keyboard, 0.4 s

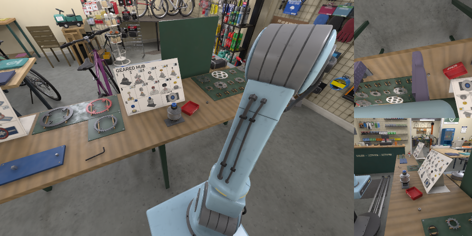R 389 382 457, 0 100 0, -91 0 -41, 72. Camera 641, 0 71 71, 100 0 0

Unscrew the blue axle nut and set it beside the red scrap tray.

> a17 f2 w8 e8 x37
